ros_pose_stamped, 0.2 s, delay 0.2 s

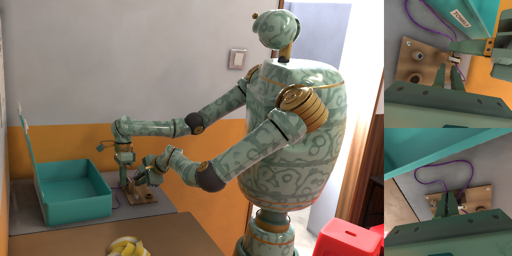R 564 -124 59, -5 13 -99, 33 -93 -14, 4. L 508 -132 61, 58 -45 -68, 26 -70 67, 14. Base. Camera 440 1208 695, -9 -95 -29, -99 6 9
right_pose: {position: {x: 0.5641, y: -0.1240, z: 0.0595}, orientation: {x: -0.983, y: -0.169, z: 0.013, w: 0.069}}
right_gripper: {position: 0.0040}
left_pose: {position: {x: 0.5083, y: -0.1320, z: 0.0609}, orientation: {x: 0.888, y: 0.231, z: 0.243, w: 0.315}}
left_gripper: {position: 0.0140}
base: {forward: 0.0000, left: 0.0000, turn_left: 0.000}

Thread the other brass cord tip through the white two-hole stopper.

right_pose: {position: {x: 0.5563, y: -0.1281, z: 0.0591}, orientation: {x: -0.983, y: -0.170, z: 0.013, w: 0.069}}
right_gripper: {position: 0.0000}
left_pose: {position: {x: 0.5128, y: -0.1368, z: 0.0558}, orientation: {x: 0.888, y: 0.229, z: 0.246, w: 0.313}}
base: {forward: 0.0001, left: -0.0001, turn_left: 0.000}
